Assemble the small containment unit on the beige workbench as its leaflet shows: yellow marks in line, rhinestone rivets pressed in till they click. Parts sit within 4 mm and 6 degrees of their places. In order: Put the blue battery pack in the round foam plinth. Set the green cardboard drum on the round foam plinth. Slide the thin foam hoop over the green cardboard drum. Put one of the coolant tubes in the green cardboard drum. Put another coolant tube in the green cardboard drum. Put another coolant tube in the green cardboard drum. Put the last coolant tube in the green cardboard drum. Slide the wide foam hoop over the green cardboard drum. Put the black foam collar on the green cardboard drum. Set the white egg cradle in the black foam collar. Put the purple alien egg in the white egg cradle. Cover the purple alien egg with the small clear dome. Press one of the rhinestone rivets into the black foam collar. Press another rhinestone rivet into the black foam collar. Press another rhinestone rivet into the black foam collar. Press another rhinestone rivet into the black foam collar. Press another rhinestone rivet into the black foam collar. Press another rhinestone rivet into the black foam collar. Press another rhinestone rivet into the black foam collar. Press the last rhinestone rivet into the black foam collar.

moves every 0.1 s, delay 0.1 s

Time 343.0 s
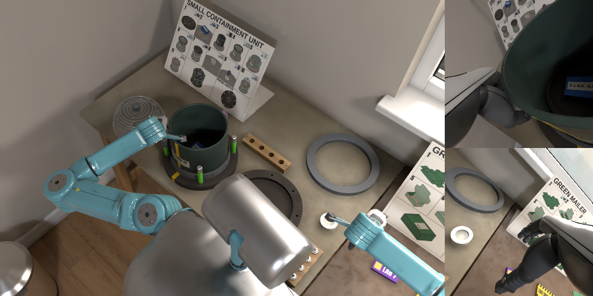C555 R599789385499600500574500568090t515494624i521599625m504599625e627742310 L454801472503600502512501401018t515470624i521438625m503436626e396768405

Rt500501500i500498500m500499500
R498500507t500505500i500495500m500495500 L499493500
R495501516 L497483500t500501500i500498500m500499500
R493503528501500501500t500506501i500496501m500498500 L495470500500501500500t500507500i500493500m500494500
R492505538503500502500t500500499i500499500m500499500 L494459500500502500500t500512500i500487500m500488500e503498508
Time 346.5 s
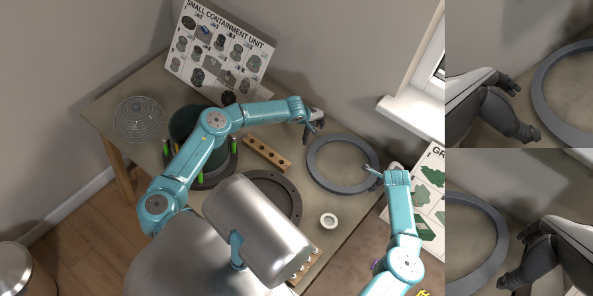C555 R631818445483597517571500570080t515499625i521594626m504595625e606762348 L580816490510599491437500422079t515501624i522406625m504406626e495751446

hold
hold
hold
R499508501500500501500 L502508499
R497516502 L503516498
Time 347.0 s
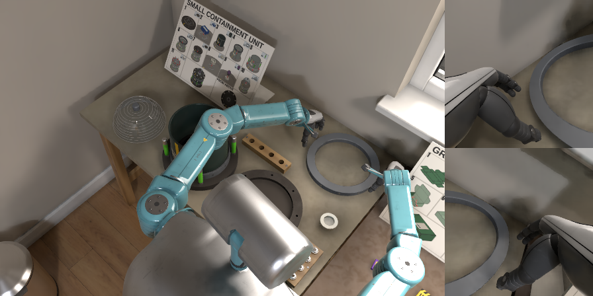C555 R630819445483597517571500570080t515499625i521594626m504595625e605763348 L580819490511599492437500422079t515501624i522406625m504406626e495753446

R497519502 L503519497
R498515502 L503515498
R497509503 L503508497
R495504504 L505504496
R495500505 L506501495
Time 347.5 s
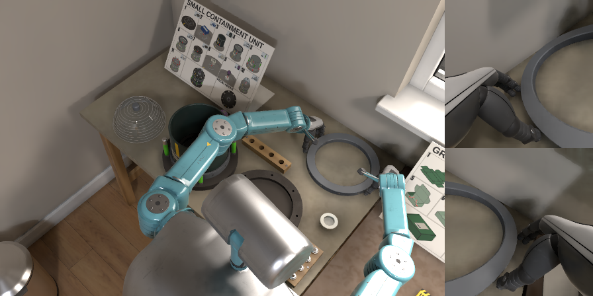C555 R629825446482597517571501570080t515499625i521594626m504595625e602766351 L582825489511599491437500422079t515501624i522406625m504406626e498757444

R494500505 L506500495
Rt501502500i500498500m500499500
R496500503t502506501i501496501m500497500
Rt503508501i501494501 L503500497t503500500
Lt504500500
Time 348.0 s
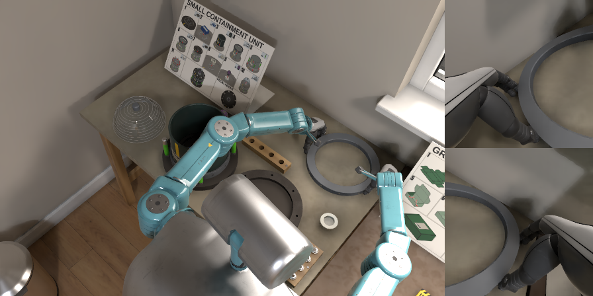C555 R628825447483597517572501570078t512500625i520594626m504593625e600766352 L583825488511599492438500422080t512501624i520406625m504406626e499757443

Rt503505500i501496500
R497496502t503503500i502497500 L503495497t505500500
R496487502i502498500m500501500 L503487497
R493476501t504502500i502498500e510486495 L500476497t506500501
R488467499501501501500t504501500i502499500e515481491 L495467495i502500501
R482462498m500501500e516480490 L490461495499502500500t507500501
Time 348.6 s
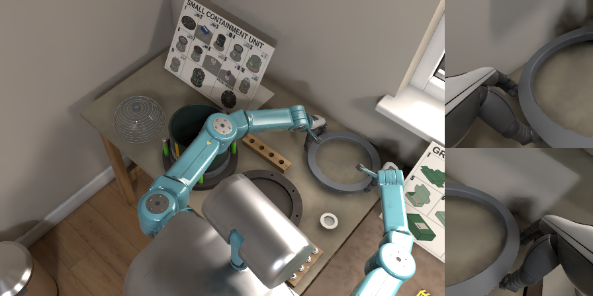C555 R627819447483597517572500569077t512501624i520594625m504592625e604761350 L582819488511599492438500422080t513501624i520406625m504406626e495751446

R478460497500501500500t504500501m500501500e515480490 L487460494i503501500
R476460496500501500500e512479492 L485460493499502500500t505500500i502499500e475473509
R475459495500501501500 L484460493500502499500t502495500i501502500m500501499e475473507
R474459495500501501500t504500500 L483459493499503499500t502489501i500506501m500503500
R474460495i501499501 L483460493t502488501i500508501m500504500
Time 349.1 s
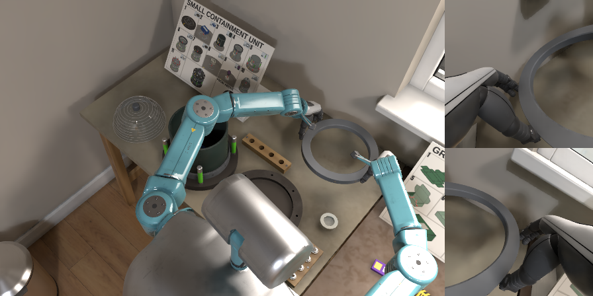C555 R617798444483597518574500567078t511500624i520594625m504593625e610751345 L573798486511599492435501424079t513500624i521405626m504407625e482738450

R475460495500501501500m500501500 L483460493499502500500t503492501i501507501m500502500
R475460495 L483460492500502500500t504496501i501505501m500499500
R474460495500501500500 L482461493499502500500t504500500i501503500
R474462495500501500500 L482462493499503500500t504501500i501502500e480482498
R477466496 L485466494t504501500i501501500m500499500
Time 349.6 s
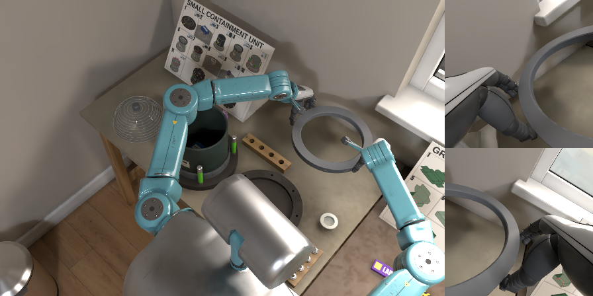C555 R607780441484597518576500565079t511500624i519594626m504594625e611743344 L564780485510599491434500425073t511496625i520407626m504408625e472732451

R481473497500500501500 L488472494t504501500m500499500
R487483498 L493483495t504501500i502500500
R492492500 L498492496t504502500m500499500
R496496501
hold
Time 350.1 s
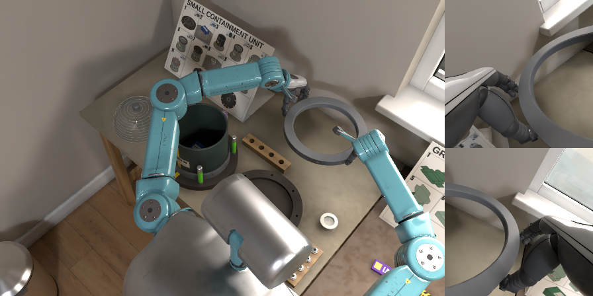C555 R600769439484597518577501564079t511500624i519594626m504594625e609737345 L558769483510599491432500426076t511498624i519407626m504407625e466727450

hold
B500500501
B496503509
Lm500499500 B490508523
B483513539
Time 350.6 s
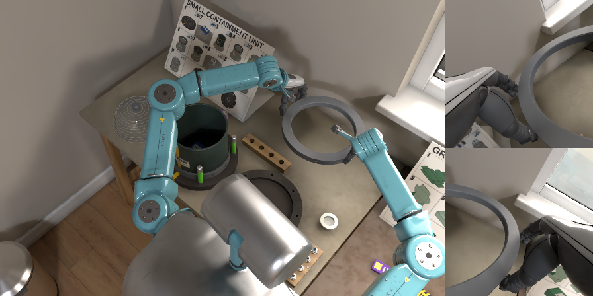C555 R595769442483597518575501566079t511500624i519594626m504594625e606737348 L551769485510599491435500424077t511499624i519406625m504407625e460727449

B477517552
B473520562
B470521567
B469521568
B471520565
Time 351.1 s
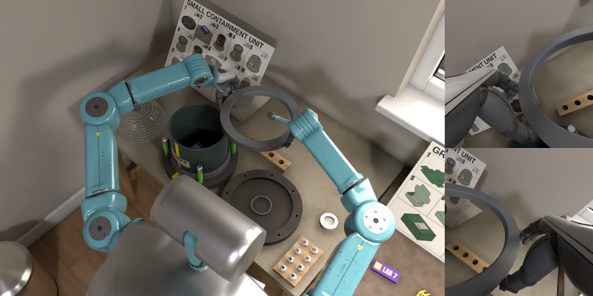C555 R550769457480597514559501580079t511500624i519594626m504594625e585736366 L499769490512599493452500412077t511499624i519406625m504406625e423727438

B475518558
B480515547
B486511533
B493506517
hold
